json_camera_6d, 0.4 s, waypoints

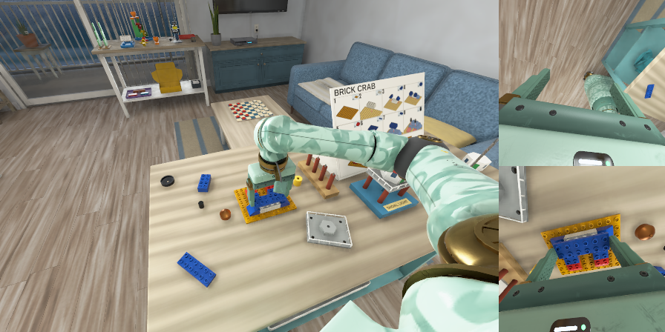R 56 87 572, 0 74 67, -94 22 -24, 95. L -553 124 186, 0 74 67, 83 -37 41, 110. Base. Camera 1279, 0 -74 -67
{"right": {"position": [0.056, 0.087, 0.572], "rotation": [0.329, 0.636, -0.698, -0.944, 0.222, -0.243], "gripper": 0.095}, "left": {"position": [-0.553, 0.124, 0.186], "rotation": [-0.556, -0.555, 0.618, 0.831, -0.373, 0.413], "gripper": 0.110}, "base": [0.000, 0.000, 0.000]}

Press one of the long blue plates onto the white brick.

{"right": {"position": [0.056, 0.094, 0.578], "rotation": [0.328, 0.637, -0.698, -0.945, 0.222, -0.242], "gripper": 0.085}, "left": {"position": [-0.553, 0.124, 0.186], "rotation": [-0.556, -0.556, 0.618, 0.831, -0.373, 0.413], "gripper": 0.110}, "base": [0.000, 0.000, 0.000]}
